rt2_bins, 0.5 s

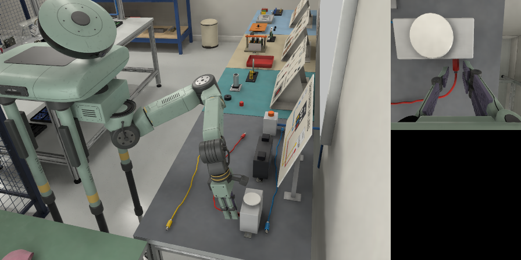R 689 -171 66, 24 -1 -97, -2 -100 1, 30. Base. Camera 857 -944 918, -28 79 -55, 95 29 -7

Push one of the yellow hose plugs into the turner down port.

0 119 128 141 129 124 122 191 128 128 128
